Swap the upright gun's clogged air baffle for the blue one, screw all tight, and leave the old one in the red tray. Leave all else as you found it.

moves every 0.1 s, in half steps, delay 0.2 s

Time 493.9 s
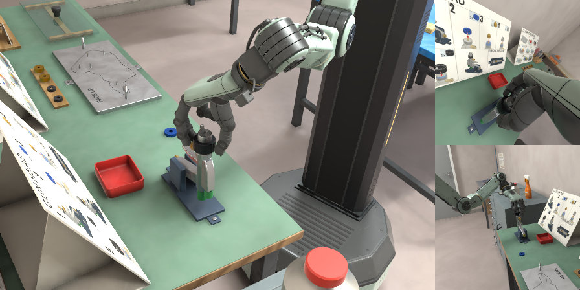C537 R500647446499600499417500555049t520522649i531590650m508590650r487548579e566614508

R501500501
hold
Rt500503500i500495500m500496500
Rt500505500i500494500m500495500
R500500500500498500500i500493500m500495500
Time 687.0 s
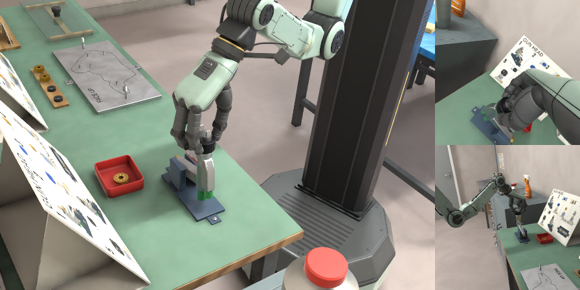C537 R500645446501600499421501438036t519527648i531580650m509582649r486551567e567626530

R501502501503576500500
R501502501503578500500
R503504500503580500500
R503504500503582500500
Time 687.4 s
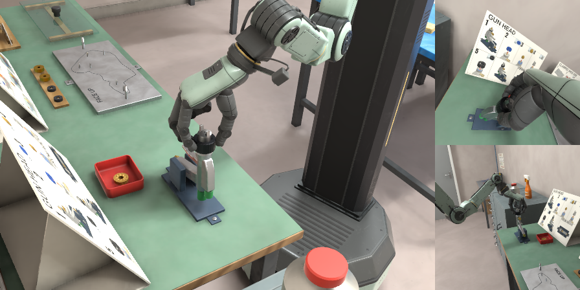C537 R500645446501600499400500492036t520527648i531580650m508582649r486551567e570624522

R503502500501576499500
R503502500501566499500
R503502500503542500500
R503502500501516499500
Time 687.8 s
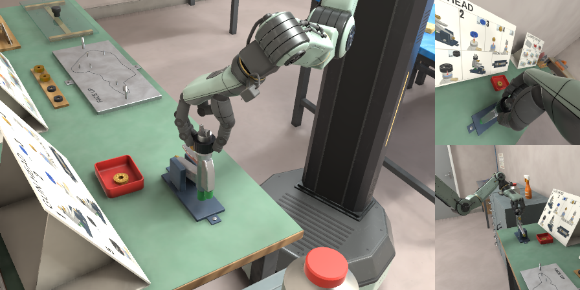C537 R499646446499600498413500549036t520527648i531580650m508582649r486551567e567616510

hold
R503502500501500499500
hold
Rt502517497i498488497m500495499
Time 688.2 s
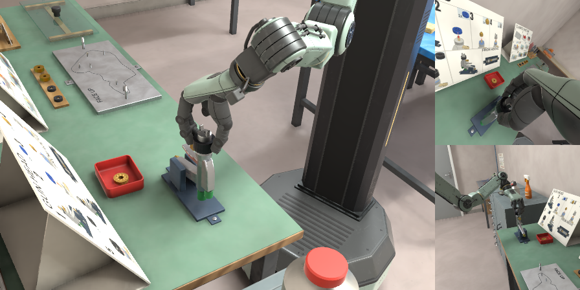C537 R500646446499600499420500560036t520527648i531581650m508582649r486551567e565612505

Rt501508499i499494499m500498500
R501502499501498499500t500499500i501500500m500500499
Ri500501500m500500499
R503504497501498499500t500499500m500501500
R501502499501482499500t500499500i499500500
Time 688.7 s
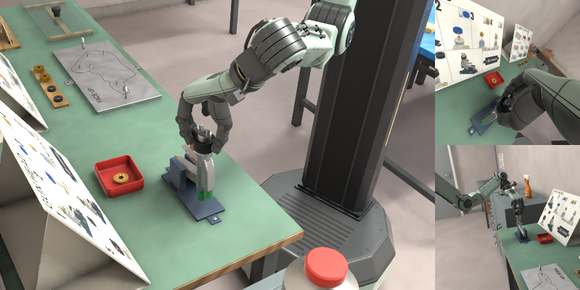C537 R500646446499600499420500560038t520525649i531582650m508583649r486551567e565611505

R501500499500458500500t500498500i500501500m500502500
R503500500500438500500t500496500i500505500m500505500r500499502
R501500501500424500500t500497500i500507499m500506500r500498506
R499500501500418500500t500499500r500499506
